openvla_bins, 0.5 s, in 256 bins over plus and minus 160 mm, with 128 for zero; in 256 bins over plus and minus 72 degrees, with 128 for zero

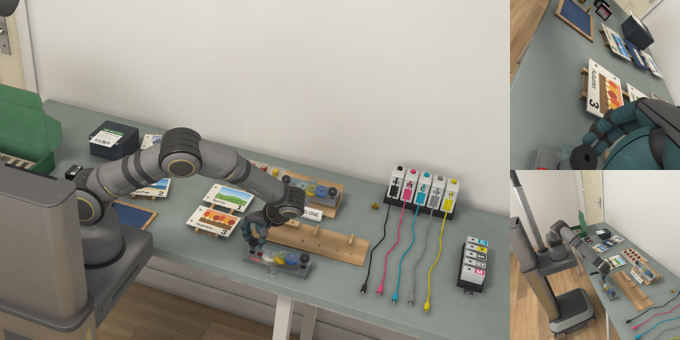R -2 187 1700, -6 83 56, -64 -46 61, 30, tips 12 18 105, 20 60 105, 5 60 106. Base. Camera 1166, 7 -82 -56

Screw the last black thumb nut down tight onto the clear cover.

128 128 128 129 120 124 91 128 131 128 128 127 128 128 126 128 128 128 128
